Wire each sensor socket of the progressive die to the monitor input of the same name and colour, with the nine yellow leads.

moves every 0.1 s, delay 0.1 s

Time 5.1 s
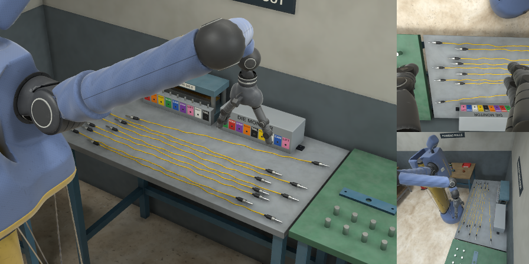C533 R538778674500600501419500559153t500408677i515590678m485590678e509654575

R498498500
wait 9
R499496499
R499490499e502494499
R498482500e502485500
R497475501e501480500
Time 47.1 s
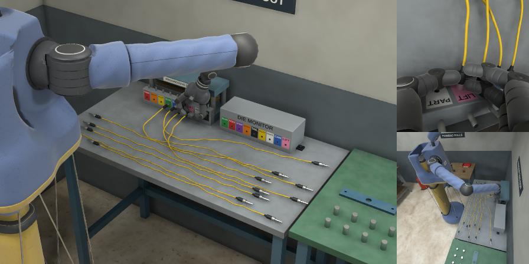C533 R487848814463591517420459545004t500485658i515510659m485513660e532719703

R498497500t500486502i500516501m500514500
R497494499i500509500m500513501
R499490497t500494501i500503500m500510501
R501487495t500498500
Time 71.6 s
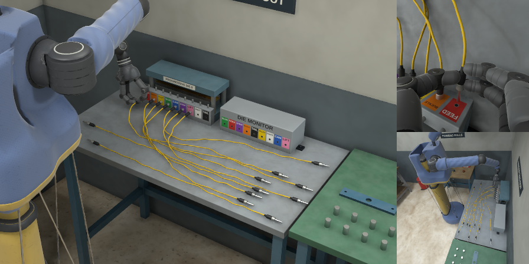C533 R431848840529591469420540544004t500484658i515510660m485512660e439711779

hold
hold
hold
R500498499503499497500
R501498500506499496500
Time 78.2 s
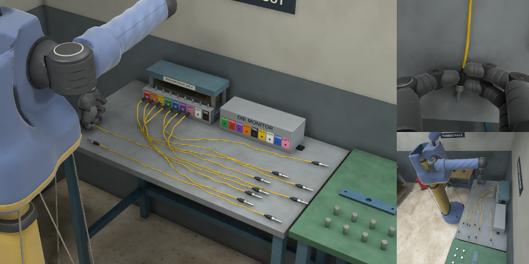C533 R384855805500600500447500415005t500484657i515511659m485512660e465705770

R511467499499505501500
R527472499498511503500t500518489m500484491
R543481499498517505500e549491472
R553491497497521506500
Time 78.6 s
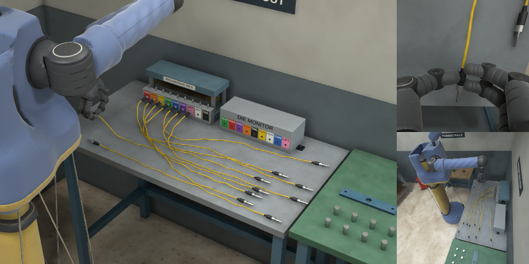C533 R393842805496600499437497422005t500484657i515510660m485512660e480697761

R557496497497523507500
R558500497497524507500
R559499497497524507500e554510453
R558499497497523507500e548509453
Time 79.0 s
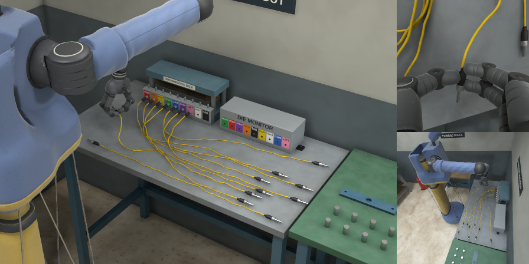C533 R415840804486599498417488445005t500484658i515510660m485512660e499700747

R558499497497523507500e545509452
R558499497497524507500
R558499497497524506500
R558500497498523506500
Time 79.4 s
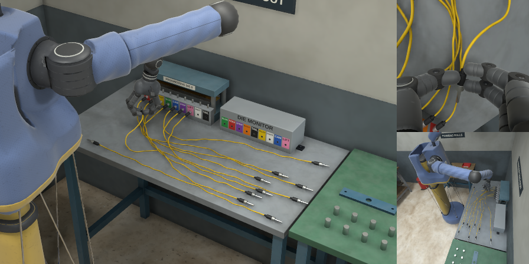C533 R441840803475597501405476479005t500484658i515510660m485512660e519703726

R558500497498523507500e528510454
R559504496497524507500e523511457
R557508497497524506500e519516462
R553513496498522506500e516519466
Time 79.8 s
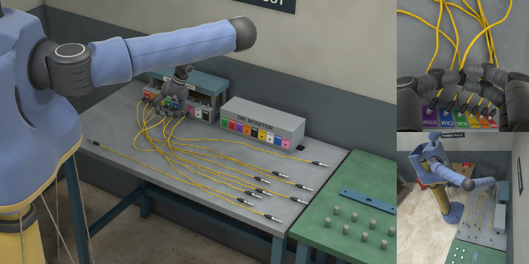C533 R468841802466594507407465514005t500484658i515510660m485512660e532708705

R545514497498518505500
R530510498499512503500
R514504499500507501500
R504500500
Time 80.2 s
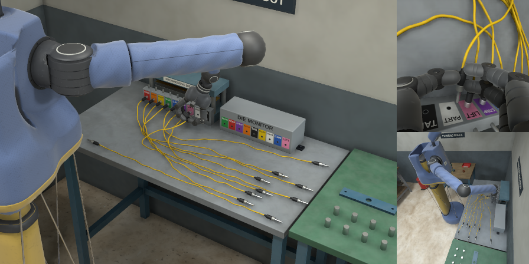C533 R488847801461591514418459540005t500484658i515510660m485512660e537714694

hold
hold
R499499499
hold
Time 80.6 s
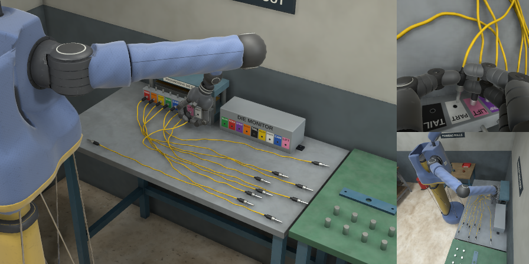C533 R489847801462591515419459542005t500484658i515510660m485512660e537715692

R500500499502501499500
R501500499503502498500
R501499500502502498500
R501499503
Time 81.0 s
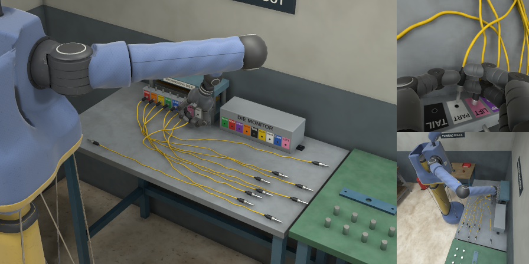C533 R490848801463591518419459542005t500484658i515510660m485512660e538715690

R502499505
R503499507
R504498509
R506498510
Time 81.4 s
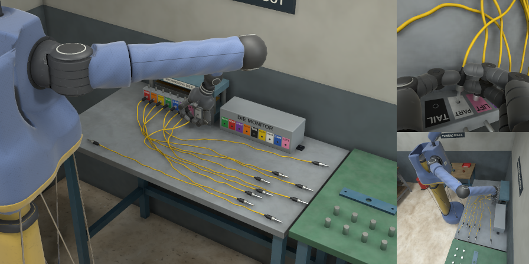C533 R491848803464591519419460542005t500484658i515510660m485512660e537716692

R507498511
R508498513e495501514
R509498515e494501515
R510498516e494502515
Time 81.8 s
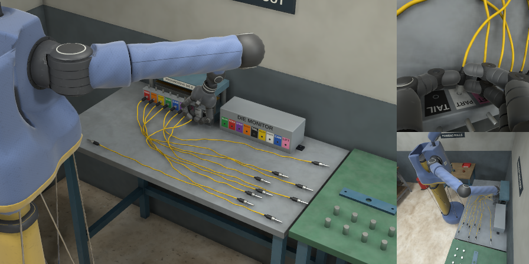C533 R494848807464591518419460542004t500484658i515510660m485512660e536716695

R507498511e496502511
Re497502507
R506498510501500500500
hold
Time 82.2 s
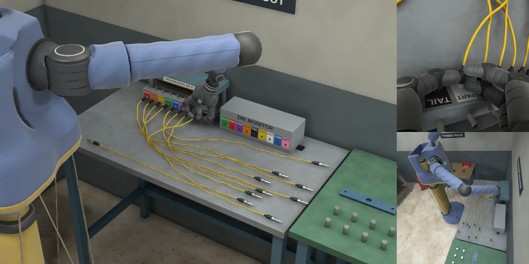C533 R495848809464592518419460542004t500485658i515510659m485512660e535716698

R506498509
R504498507t500511493i500492495m500490494
R502498504t500498499i500505499m500503498
R501498502t500489502i500514501m500513500
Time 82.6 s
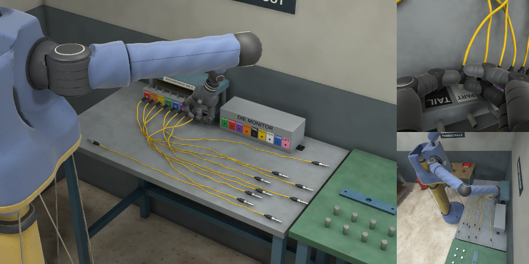C533 R495848809464591519419460542005t500485657i515511659m485512660e535716697

R499498501t500487503i500515501m500514500
R498496500t500489502i500514502m500514501
R497494499t500496500i500505501m500512501
R499491497i500501500m500508500
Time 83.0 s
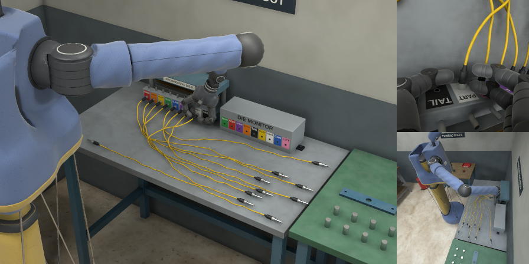C533 R496849809464591519419459542030t500473659i515525660m485524660e536716696

R501488495i500499500
R499487495m500498500
R494489494500498499500m500495501
R483489491500494498500
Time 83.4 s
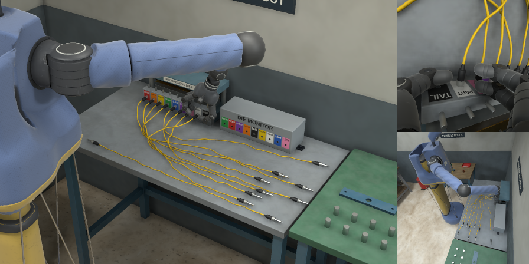C533 R496845808464591519419459542035t500472659i515526660m485531660e537714694

R469488487501489497500m500497500e499490505
R455490482501484495500e496486511
R445492480501479493500e493488519
R439495478501476493500e490490525
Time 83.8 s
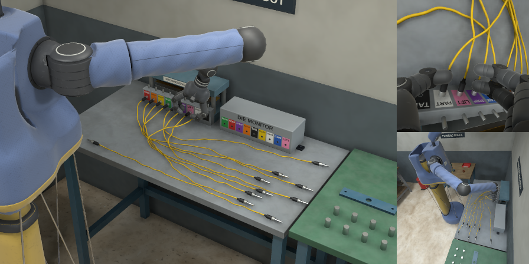C533 R484841802466593515411463528032t500472659i515526660m485526660e536709695

R440497478501476493500e488491528
R439497479502476493500e484489532
R440500477501476493500
R439498478501476493500
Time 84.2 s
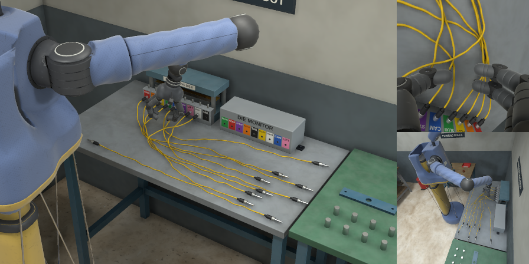C533 R458840793473596506404474493032t500472659i515526660m485526660e531704707

R439499478501476493500
R439498478502476493500e468493545
R440498477501477493500e463492548
R440498477501477493500e460495548
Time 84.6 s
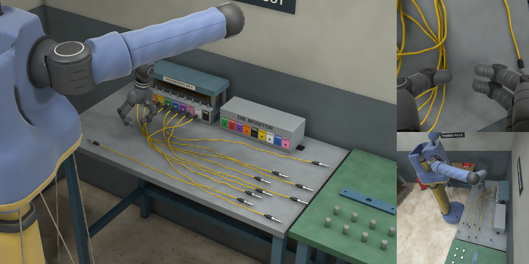C533 R431840783484599501410486458032t500472659i515526660m485526660e519701725

R439500478501476493500e454498550
R441508478501477493500e447506551
R446514480501479493500e446511547
R460520485501485495500e456516535
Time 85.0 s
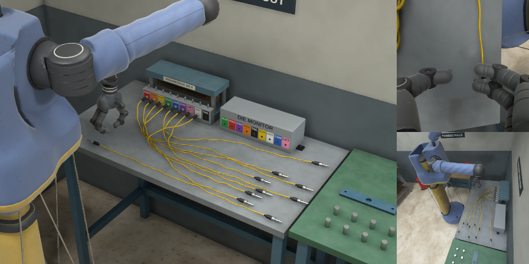C533 R406842773495600499430496429032t500472659i515526660m485526660e498700748

R476523490501491497500
R488517495
R496510497500499500500
hold
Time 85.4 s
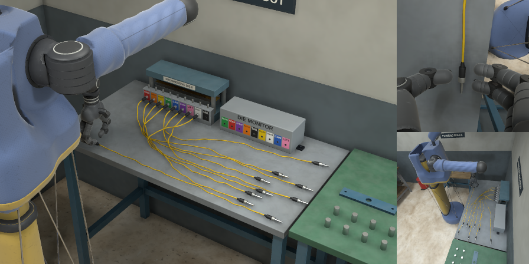C533 R394851769500600500442500419032t500472659i515526660m485526660e484707759

R499499500
hold
hold
R499504500500499500500t500504500i500496500m500496500
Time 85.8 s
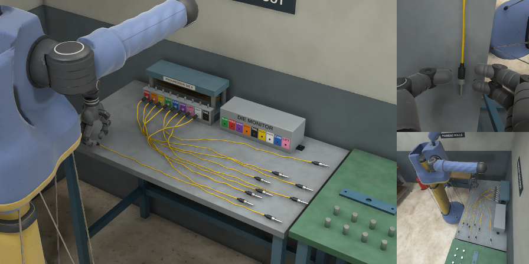C533 R394851769500600500442500418032t500472659i515526660m485526660e484707760

R500509501i500495500m500495500
R500511501500499500500t500504500i500495500m500495500
R499510500t500503500i500495500m500495500
R499507499t500503500i500495500m500495500
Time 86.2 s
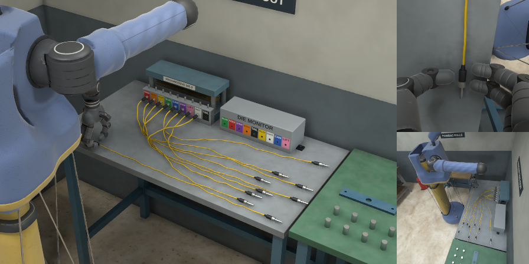C533 R394856769500600500443500418023t500476659i515521660m485521660e483711760

R499503500t500503500i500495500m500495500
R498501500t500503500i500495500m500495500
R498501499t500504500i500495500m500495500e501500500
Rt500504500i500495500m500495500e500500500
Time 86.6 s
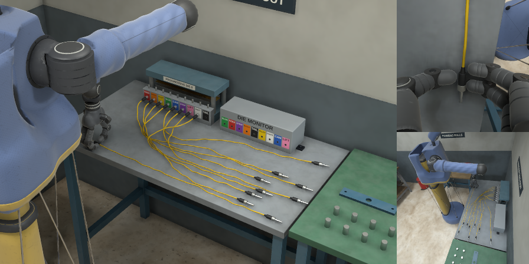C533 R394857770500600500443500417015t500479658i515516660m485516660e483712760

Rt500504500i500495500m500495500
Rt500499500i500495500m500501500
Rt500503499i500497499m500497499
R499499499t500511494i500492495m500491495
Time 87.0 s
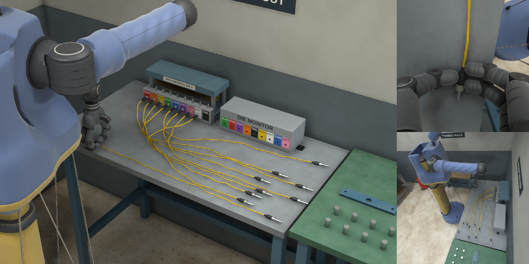C533 R394857769500600500444500417008t500482659i515511660m485513660e483711760

R499490500t500518490i500487492m500485492
R500479500t500519488i500485491m500484491
R504470501500502501500t500518489
R511467502499505502500e520473486
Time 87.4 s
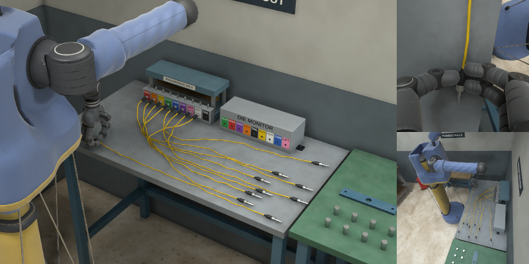C533 R394853770500600500443500418005t500484657i515510659m485512659e484708759

R526472506498511503500i500485491e535477474
R541480511498516505500t500518489m500484491e549488460
R552490513498520506500e558498449
R558496514497523507500e556503445
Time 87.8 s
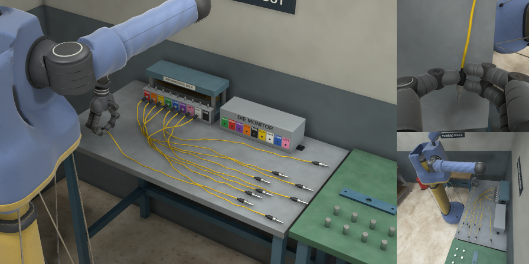C533 R405841772495600499431496427005t500484658i515510659m485512660e498699748

R559500514497523507500e550506445
R557500514497523507500e543507447
R556499514498523506500e536507450
R557498515498523506500e533506451
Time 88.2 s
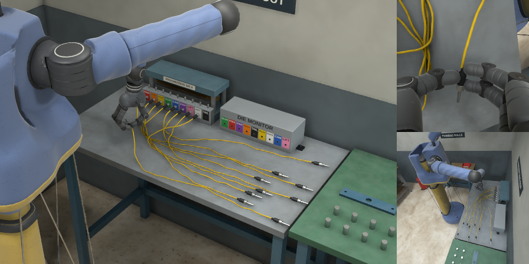C533 R431841779483599498412484455005t500484658i515510659m485512660e520701725

R558499514498523507500e529508452
R559499514498523507500e524509457
R558500514498523506500e519509461
R557502513498523506500e516511465
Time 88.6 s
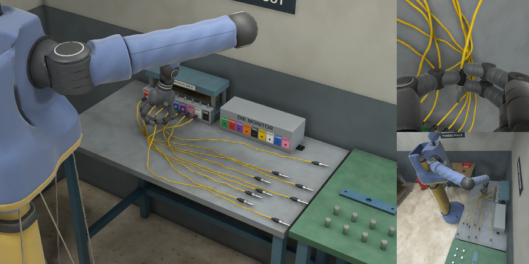C533 R457840785472596502404473489005t500484658i515510659m485512660e532703704

R556505513498523506500e514514470
R556506514498523506500
R552512512498521506500
R545514510498518505500
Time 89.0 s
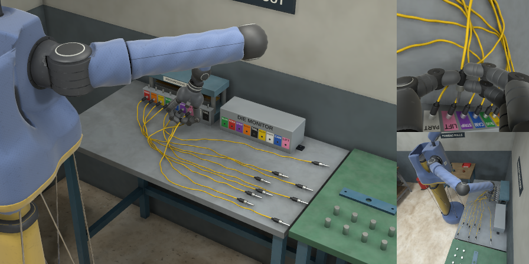C533 R483843792465593509410463524005t500484658i515510659m485512660e538708691

R530510507499513503500
R514505504500507501500
R504501501
hold
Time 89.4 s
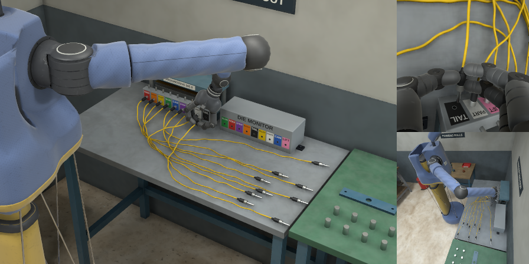C533 R497848795461591515419459542005t500484658i515510659m485512660e539714686

hold
hold
R499500500502502498500
R499500500503504498500
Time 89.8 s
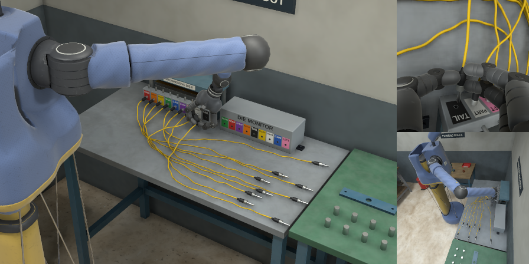C533 R498848795462591515419459542005t500484658i515510659m485512660e539714686

R500499501503503498500
R502498503
R502498505
R503498507e497498509
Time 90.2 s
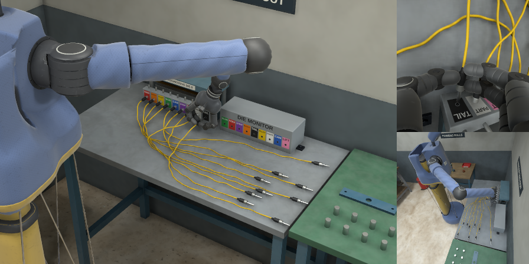C533 R499848796465591520420460543005t500484658i515510659m485512660e540714684

R505499509
R506498511500500500500
R506498511
R508497513
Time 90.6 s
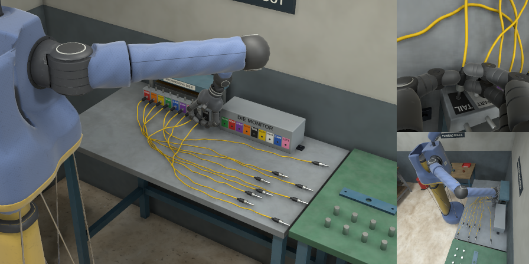C533 R501848800464591519420459543004t500484658i515510659m485512660e539714687

R509498515
R510498517
R506498512
hold
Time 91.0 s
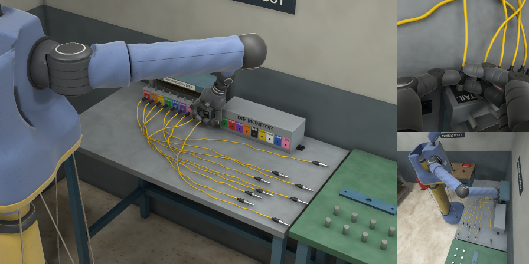C533 R504848804464591519420459544004t500485658i515510659m485512660e538714691

R506498510
hold
Ri500485492m500483491
R504498508t500511493i500492495m500490494
R502498505t500498499i500505499m500504498
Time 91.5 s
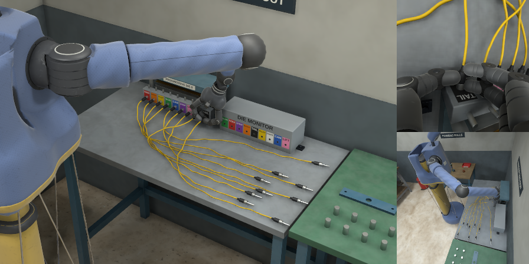C533 R504848804464591519420459544004t500485658i515510659m485512660e537715692

R500498503t500489501i500515501m500513500
R499497502t500487502i500516502m500514500
R497496501t500489502i500514502m500514501
R497494500t500493502i500505501m500513502
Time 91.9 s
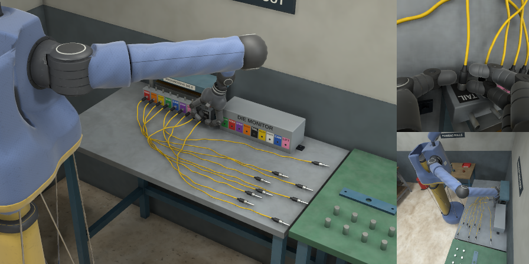C533 R504849804465591520419460543022t500476658i515522659m485519658e538715690

R499490498
R501487496t500498500i500499500m500505501
R500487494t500502499
R499489491499501500500t500503499m500497500
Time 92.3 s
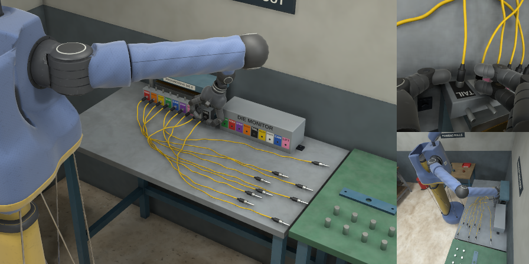C533 R504846803465591520420459543038t500469660i515527660m485531660e539713689

R502490481498505500500m500495500e505494484
R507489469497509500500e509493471
R514489455496513499500m500497500e512495456
R519492446496516499500e513497447
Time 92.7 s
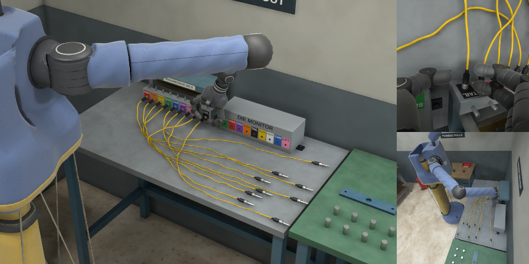C533 R506842795466592520423461550033t500472659i515526660m485528660e542710680

R522495442495518499500
R522498441494518499500
R522499442494518499500
R522498443495518499500
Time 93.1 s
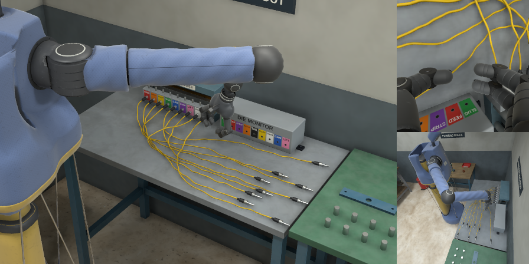C533 R517840767474594522441467574032t500472659i515526660m485526660e547709647

R522498443495518499500
R522498442494518499500e497497448
R522498441494518499500
R522498443494517499500
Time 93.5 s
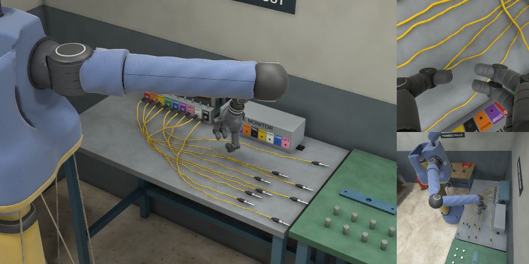C533 R526840744481596521461473588032t500472659i515526660m485526660e546709628

R523499441494518498500
R522498443494518498500
R522498442494518499500
R522499442494518499500
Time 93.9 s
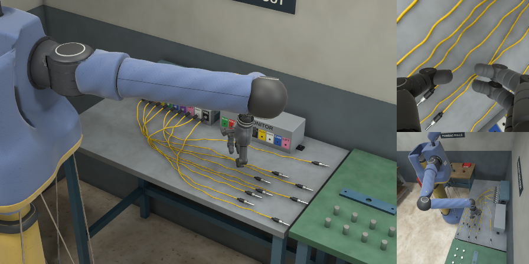C533 R537840719488598518487481597032t500472659i515526660m485526660e542709605

R522499443494518498500
R522498443494518498500e482503459
R523498442494518498500e482505460
R523498442494518499500
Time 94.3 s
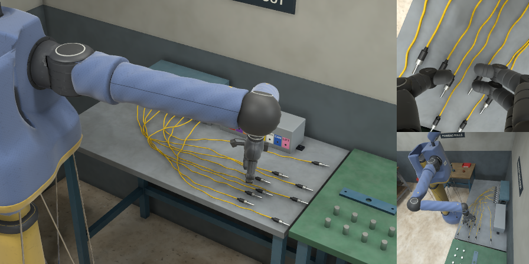C533 R549840690495599512517489598032t500472659i515526660m485526660e532711580

R523499442494518499500
R522501443494518498500
R522506445494518498500e484503474
R520512449495516498500
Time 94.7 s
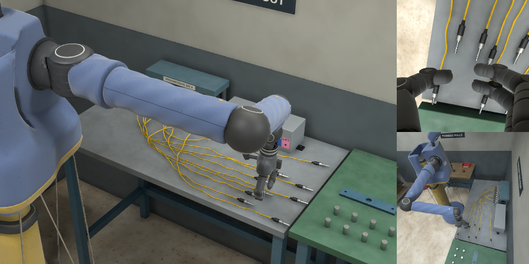C533 R558840667498600506541496591032t500472659i515526660m485526660e526711569

R515518463496512498500
R508521477497507499500
R503515490
R500507497500501499500
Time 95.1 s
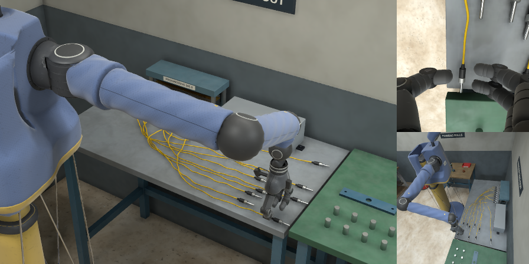C533 R565848650499600500557500582032t500472659i515526660m485526660e523711564

hold
R498499500
hold
hold
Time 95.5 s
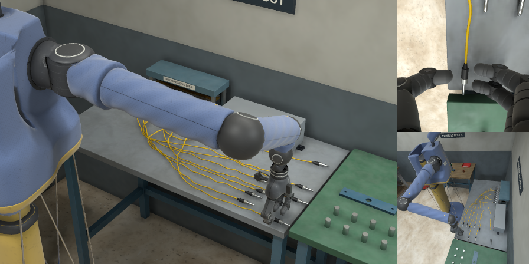C533 R565851649500600500558500582032t500472659i515526660m485526660e523711564

R499498500
hold
R499498500
R499497501
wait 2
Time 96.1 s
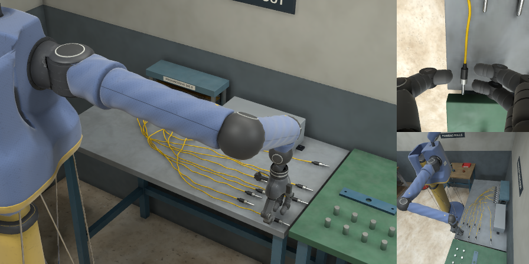C533 R566851650500600500558500582032t500472659i515526660m485526660e523711564

hold
R500505500t500504500i500495500m500495500
R502511500499500500500
R502513500t500504500i500495500m500495500
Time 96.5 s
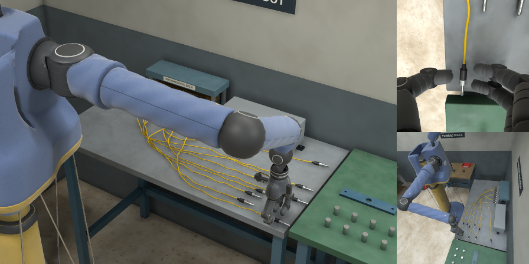C533 R566852650500600500558500582028t500474659i515524660m485524660e524711565

R500512500t500503500i500495500m500495500
R499508499t500503500i500495500m500495500
R498504499t500503500i500495500m500495500
Rt500504499i500495500m500495500
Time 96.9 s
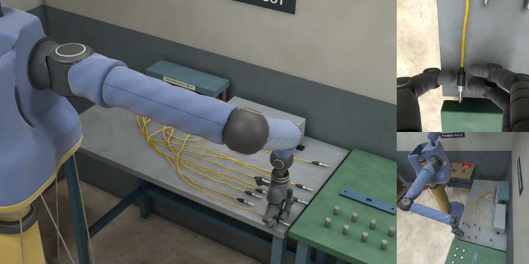C533 R567857650500600499558500582018t500478659i515518660m485518660e526711569

Rt500504500i500496501m500495501
Rt500504500i500496500m500496500
Rt500499501i500496501m500500501
Rt500498500i500496500
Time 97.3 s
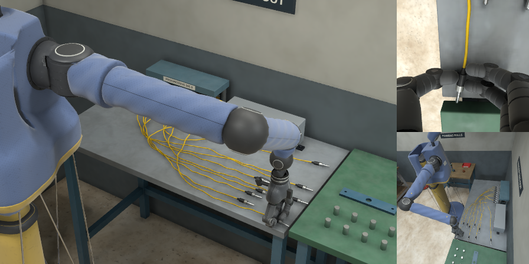C533 R567857651500600500558500582009t500482658i515513659m485513660e526711569

Rt500503499i500499500m500498500
Rt500511495i500494497m500492497
R498499497t500518490i500488493m500487493
R498489497t500518489i500486492m500484492e497502495
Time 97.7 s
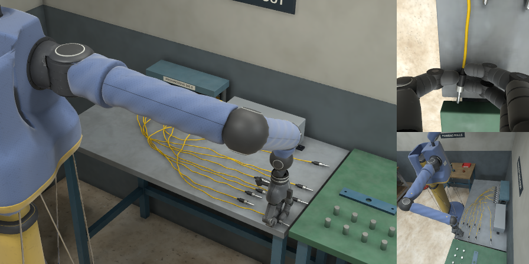C533 R567857651500600500558500582006t500484657i515511659m485513659e526711569

R498477500500499500500t500517490e495503492
R497468506500497500500i500486492e495500492
R495466514500494501500t500517490m500484491e500499500
R493472531500487502500i500485492e512499519
